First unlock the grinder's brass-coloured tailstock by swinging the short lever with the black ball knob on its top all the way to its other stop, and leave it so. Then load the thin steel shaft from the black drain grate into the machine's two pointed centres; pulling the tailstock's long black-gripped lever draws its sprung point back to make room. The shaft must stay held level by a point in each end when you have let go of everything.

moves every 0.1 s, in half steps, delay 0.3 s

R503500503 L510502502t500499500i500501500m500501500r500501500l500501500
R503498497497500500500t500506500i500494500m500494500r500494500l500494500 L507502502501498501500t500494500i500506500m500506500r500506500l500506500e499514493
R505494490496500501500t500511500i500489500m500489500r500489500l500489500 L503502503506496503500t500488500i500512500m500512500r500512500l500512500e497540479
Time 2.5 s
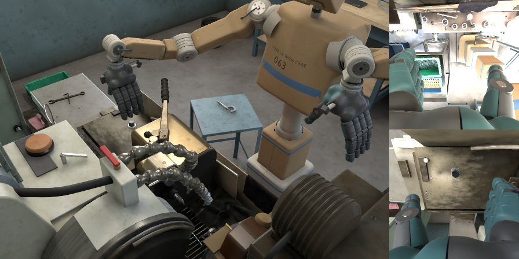C541 R428748576499600500563500422156t500404681i543593684m514593684r486593684l457593684e497706618 L619701475500600501438500578156t500597680i543407683m514407683r486407683l457407683e702635467

R504486478493498501500t500511500i500489500m500489500r500489500l500489500 L491502505518492508500t500488500i500512500m500512500r500512500l500512500
R506478465489496499500t500510499i500489500m500489500r500489500l500489500 L477504507531486513500t500489500i500511500m500511500r500511500l500511500
R508472455486496499500t500508499i500496500m500496500r500496500l500496500 L464506508545478516500t500490499i500511500m500511500r500511500l500511500
R511470452483496499500t500503499i500496499m500496499r500496499l500496499 L454504509553474520500t500490500i500511500m500511500r500511500l500511500
R512468451483496499500t500503499i500498499m500498499r500498499l500498499 L450504507558472523500t500490500i500511500m500511500r500511500l500511500
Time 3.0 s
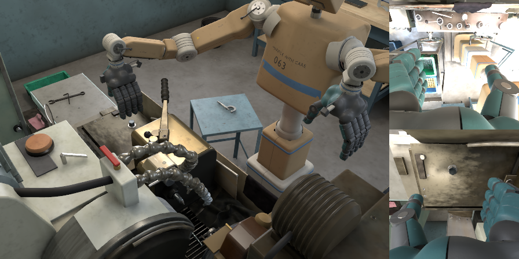C541 R428745572499600496563497423143t500414681i543582684m514582684r486582684l457582684e497706617 L616701476496599510434490575142t500586681i543418684m514418684r486418684l457418684e701641464

R512466454485496498500t500502501i500499500m500499500r500499500l500499500 L452502506558472523500t500490500i500511500m500511500r500511500l500511500
R512464454485494498500t500511502i500496501m500496501r500496501l500496501 L452500503558472523500t500490500i500511500m500511500r500511500l500511500
R514466455483494496500t500501500i500499500m500499500r500499500l500499500 L452500500558472526500t500490500i500511500m500511500r500511500l500511500
R514468455483494496500 L452500498558472526500t500490500i500511500m500511500r500511500l500511500
R512468457483496496500 L453500496557472524500t500490500i500510500m500510500r500510500l500510500
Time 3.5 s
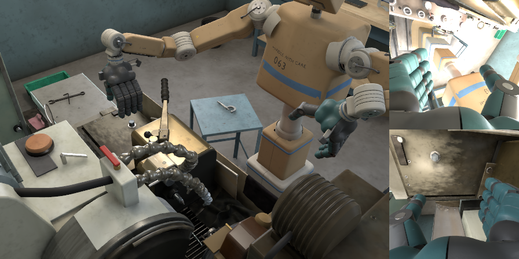C541 R430737558501598482566486427131t500420681i543577683m514577683r486577683l457577683e496703614 L600701478471579554426446540113t500573681i543434684m514434684r486434684l457434684e701658458

R511468455483496496500 L455498495555474525500t500490500i500504500m500504500r500504500l500504500
R511466455483494496500 L456496496557474527500t500490500i500504500m500504500r500504500l500504500
R514466455485492498500 L459494499558474526500t500494500i500503500m500503500r500503500l500503500
R516466456483492499500 L460490501558474526500t500500499i500502500m500502500r500502500l500502500
R518470457483492499500 L463486498558474526500t500500499
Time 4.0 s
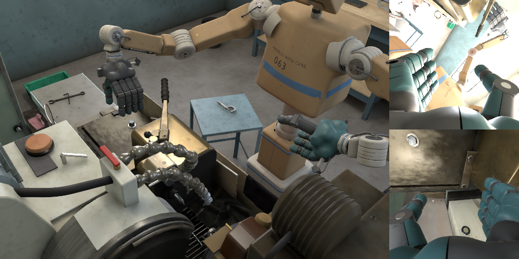C541 R433726543506594466570472434129t500421681i543576683m514576683r486576683l457576683e494697609 L585699476439527575440423478087t500559681i543447684m514447684r486447684l457447684e701691460

R521470457483490499500 L466482498558476526500t500490499i500504499m500504499r500504499l500504499
R523472457484488501500 L469478496558478526500t500498500i500500499m500500499r500500499l500500499
R526474457484486501500 L474474492561480526500t500495500i500502500m500502500r500502500l500502500
R532474458486484502500 L477474486561480523500t500501500i500498500m500498500r500498500l500498500
R536476459487484504500 L478474482563482522500
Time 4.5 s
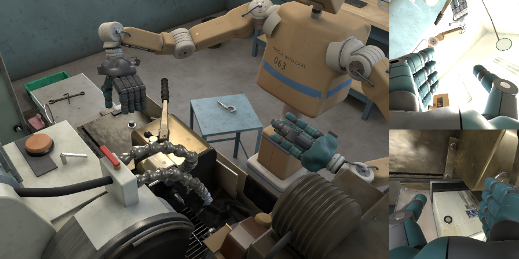C541 R438718532510589455574463444129t500421681i543576683m514576683r486576683l457576683e494695606 L575694475425476561464437431079t500555680i543450683m514450683r486450683l457450683e700715470

R540478461486482505500 L480474475564482520500
R540480461486480505500 L482478468564484517500
R542482462487480504500 L482486462565488512500
R543482461487482506500 L478492455568492509500
R543484461487482506500 L473502449566494505500
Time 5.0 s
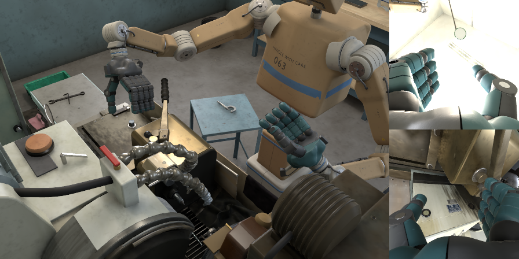C541 R447711518515582445584460463129t500421681i543576683m514576683r486576683l457576683e496696601 L568685466427433516489489401079t500554680i543449683m514449683r486449683l457449683e688745497

R543484461487482506500 L469512447565498500500
R543482461486482505500 L466522450563502495500
R544484460484482506500 L467530452557502492500
R544484460484482506500 L471534456550502490500
R544484460484484506500 L476538462543502488500
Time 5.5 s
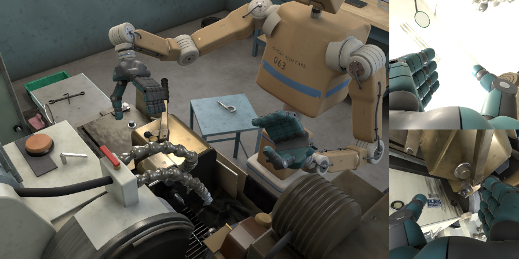C541 R457706508520577440591462481129t500421681i543576683m514576683r486576683l457576683e498698597 L561686453429434475492543410079t500554680i543449683m514449683r486449683l457449683e677754511

R544482463485484508500 L480542466540502488500
R541484465485486508500 L483546469540500488500
R534488472488488505500 L486548472540498488500
R523494484491492502500 L487552474540496488500
R515496492 L487554480543494488500
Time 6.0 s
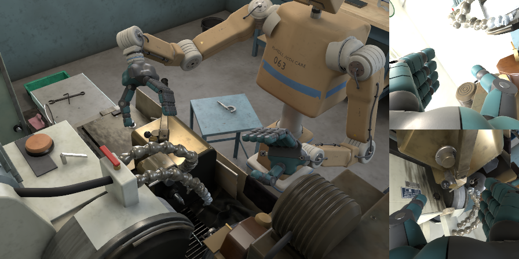C541 R470701495525569432595468502129t500421681i543576683m514576683r486576683l457576683e501701592 L553698441422461451497581441079t500554680i543449683m514449683r486449683l457449683e669757515

R507500499497498500500 L489556488546494488500
R503500503 L487552501546494491500
L485548513544494492500
L482538527541496492500
L480526537539498492500
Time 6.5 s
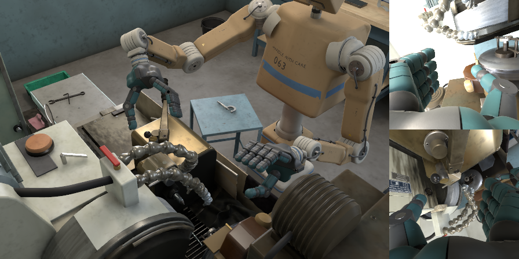C541 R473700492527567431595469507129t500421681i543576683m514576683r486576683l457576683e502702590 L549713436422492438508597478079t500554680i543449683m514449683r486449683l457449683e662758517

L481518539531500496500
L486510532520502498500
L492504521511502498500
hold
L503502503
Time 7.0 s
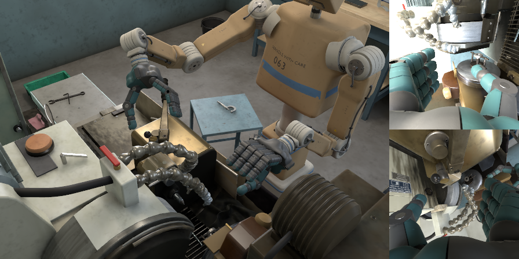C541 R472700493527567431595469507129t500421681i543576683m514576683r486576683l457576683e502702590 L543720444423516438513599509079t500554680i543449683m514449683r486449683l457449683e648759526

hold
hold
hold
hold
R506500503 L504504502
hold
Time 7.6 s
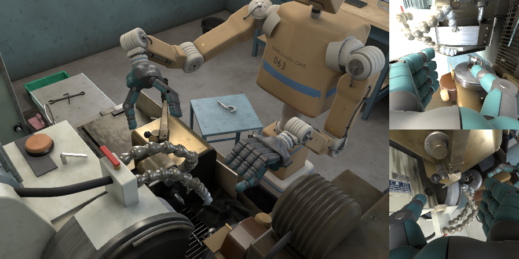C541 R473700493527567431595469507129t500421681i543576683m514576683r486576683l457576683e502702590 L543720445423518438514598511079t500554680i543449683m514449683r486449683l457449683e647759527

hold
R503502503
hold
R503504500 L501502501
R506510495 L497506503504500496500
R510520491 L494514503508500490500
R514536482 L487526501512502484500
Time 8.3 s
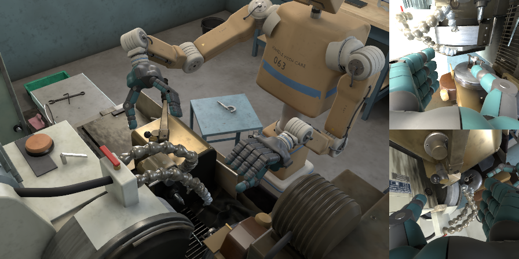C541 R473700493527567431595469507129t500421681i543576683m514576683r486576683l457576683e502702591 L543720445423518438514598511079t500554680i543449683m514449683r486449683l457449683e647759527

R517546477500502503500 L480534502520504477500
R519548480 L477538502521504473500
R520542487 L479540500523502471500
R521528500 L479540503524504470500
R521516511 L477538505524504470500
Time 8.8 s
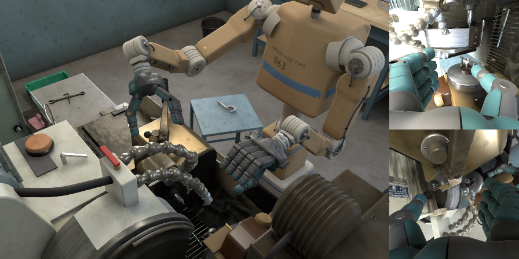C541 R475708488526567430595470507129t500421681i543576683m514576683r486576683l457576683e507708588 L539726445426535443528594521080t500554680i543449683m514449683r486449683l457449683e640757518

R520506519 L476538503521504473500
R519504524 L479536503518504475500
R520502525 L486526502515502481500
R527500524 L494516503511502488500
R530498521t500504501
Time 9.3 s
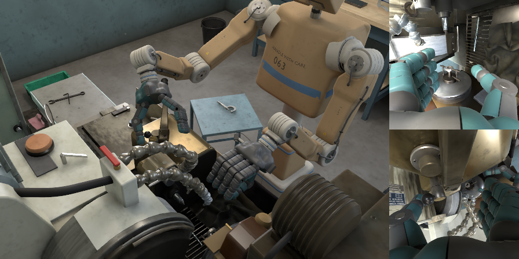C541 R480713489525567430596471506131t500419680i543576683m514576683r486576683l457576683e509715590 L533738446438564456552577537080t500554680i543449683m514449683r486449683l457449683e628751505

R533498519t500506501 L504502504501500499500
R533498513t500508501
R529498506t500509502
R528498499t500510502
R529498496t500511503
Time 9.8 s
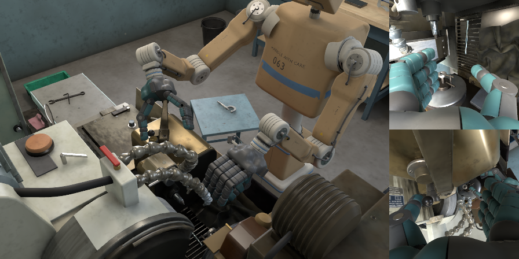C541 R485714494525567430595471506135t500415679i543576683m514576683r486576683l457576683e511719594 L531741446443572460559569542080t500554680i543449683m514449683r486449683l457449683e625749502

R531498493t500512503
R534498493t500514503
R537498491t500517504
R540498491t500520505 L507500499
R540498491t500523506
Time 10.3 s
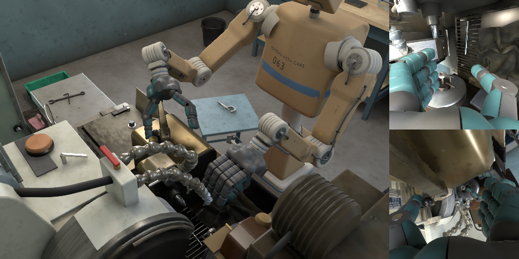C541 R488714495524567430596471505137t500413678i543576683m514576683r486576683l457576683e513721594 L530741446443572460559569541080t500554680i543449683m514449683r486449683l457449683e625749502

Rt500526506
R532498490t500529507
Rt500532507
R532496490t500534507
Rt500537507
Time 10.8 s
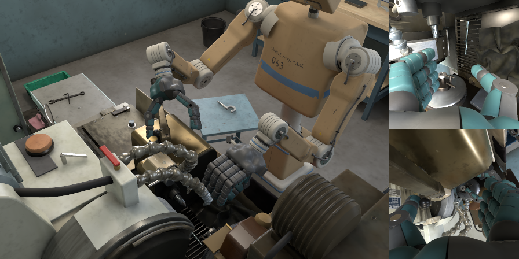C541 R490714494522568430596473503141t500409677i543576683m514576683r486576683l457576683e515723592 L530741446443572460559569541080t500554680i543449683m514449683r486449683l457449683e626749501

Rt500539507
Rt500541507
Rt500543507 L510500499
Rt500544506 L511500498
R537496491t500544506
hold
Rt500544505
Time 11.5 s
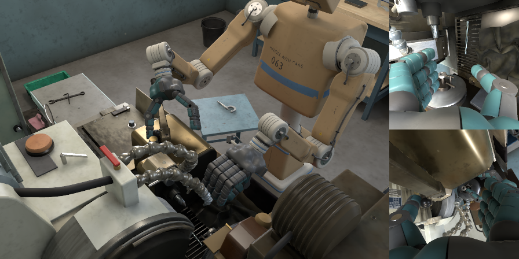C541 R489714494521568430596473503138t500412678i543576683m514576683r486576683l457576683e515723592 L531741446443572460559569541080t500554680i543449683m514449683r486449683l457449683e626749501

hold
Rt500544504 Lt500481500i500503500m500503500r500503500l500503500
Lt500482501
Lt500473496
Lt500474495
Lt500475494
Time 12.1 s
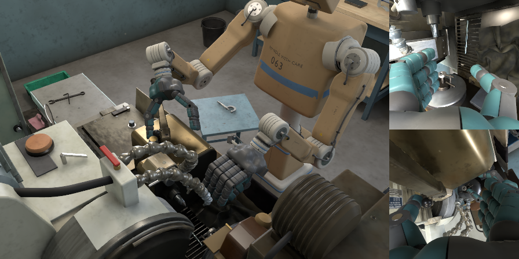C541 R489714494521568430596473503136t500414678i543576683m514576683r486576683l457576683e515723592 L531741446443572460559569541069t500545681i543450683m514450683r486450683l457450683e627749501

Lt500478495
Lt500480495
Lt500481495
Lt500482494
Lt500482493
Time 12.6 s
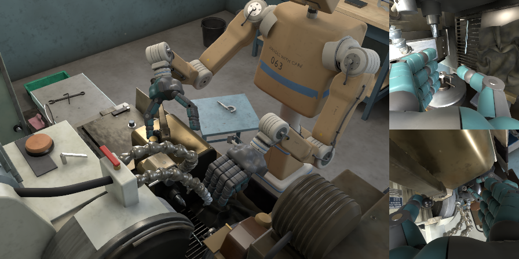C541 R489714494521568430596473503136t500414678i543576683m514576683r486576683l457576683e515723592 L531741446443572460559569541038t500515675i543451683m514451683r486451683l457451683e627749501

Lt500485494
hold
hold
R536490492t500519504i500495500m500495500r500495500l500495500 L503508500500500500500
R530484494t500509503i500490500m500490500r500490500l500490500 L497520497502502496500
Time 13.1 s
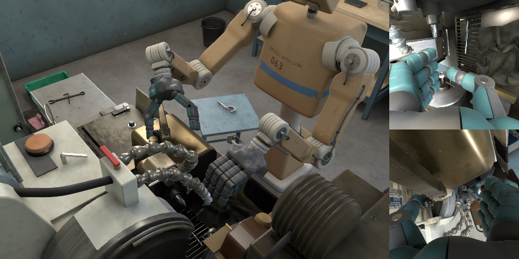C541 R489714494521568430596473503136t500414678i543576683m514576683r486576683l457576683e515723592 L531741446443572460559569541017t500494668i543451683m514451683r486451683l457451683e627749501

R521466502t500507502i500488500m500488500r500488500l500488500 L489536497505504493500
R508446515t500509503i500488500m500488500r500488500l500488500 L480548496506504492500
R495434534497492500500t500510504i500488500m500488500r500488500l500488500 L473558497506504489500
R486442556499494501500i500488500m500488500r500488500l500488500 L469562498508504488500
R469468579500494503500i500488500m500488500r500488500l500488500 L466566498508504488500
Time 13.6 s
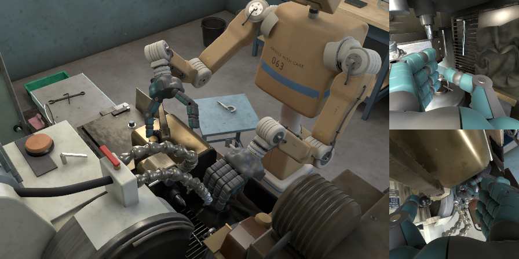C541 R490711495524568431595470505133t500407676i543566683m514566683r486566683l457566683e513722593 L529746445445575463562566542014t500491667i543451683m514451683r486451683l457451683e625748501

R463488596500494503500t500508502i500499500m500499500r500499500l500499500 L463568498508506488500
R463500609501494504500t500519503i500498500m500498500r500498500l500498500 L463566498508506488500
R469502612503494503500t500506500i500496500m500496500r500496500l500496500 L470560497508504490500
R476502611504494502500t500508500i500495500m500495500r500495500l500495500 L479556495508504490500
R479502611506496500500t500508499 L482552492506502492500
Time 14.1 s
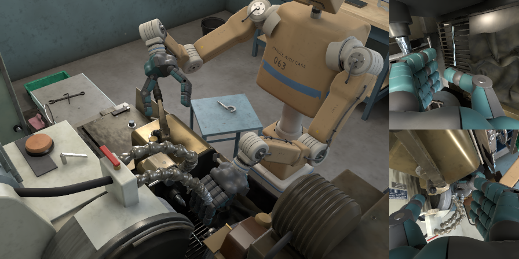C541 R483701517526568432596473510107t500421681i543554684m514554684r486554684l457554684e501713613 L519765445454584472572554543014t500491667i543451683m514451683r486451683l457451683e616744501

R476502611507500499500t500510499 L482546489505500493500
R473504608507500496500t500510499 L482542489505500493500
R478510592509502495500t500511500 L483538491503500494500
R487516569507502493500t500512500 L486534491503500494500
R500528533t500512500 L492526494
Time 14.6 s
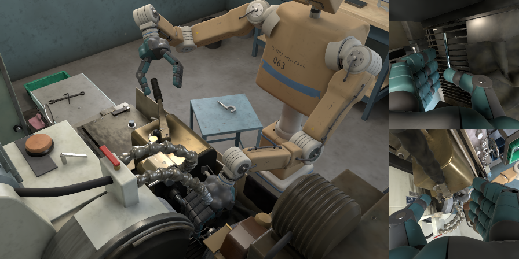C541 R477701544527571435596473511091t500432681i543549684m514549684r486549684l457549684e498707638 L513778443461589477577545545014t500491667i543451683m514451683r486451683l457451683e611740498

R510540502t500510500i500495500m500495500r500495500l500495500 L496516493501500499500
R515546484t500501500i500499500m500499500r500499500l500499500 L500510497
R518544478t500503500
R516534482i500502500m500502500r500502500l500502500 L504500502
R516524488501500499500t500506500 Lt500499500
